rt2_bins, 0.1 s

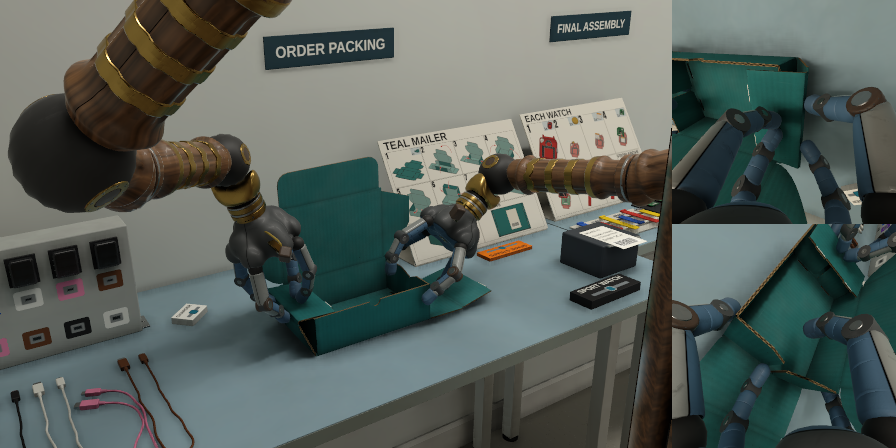R 636 -111 61, 5 77 -64, 100 -7 -1, 152, tips 0 -79 179, 45 0 179, -1 93 180, -42 1 179. L 649 131 90, 2 -36 -93, -68 68 -28, 42, tips 0 46 179, 17 -2 179, 1 -15 180, -45 1 179. Base. Camera -293 558 590, 82 -46 -34, -50 -87 -4

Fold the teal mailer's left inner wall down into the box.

0 128 128 128 128 128 128 75 128 128 128 128 128 128 128 128 128 128 128 128 128 127 129 127 128 128 227 128 128 128 128 128 128 128 128 128 128 128 128 128 128 128
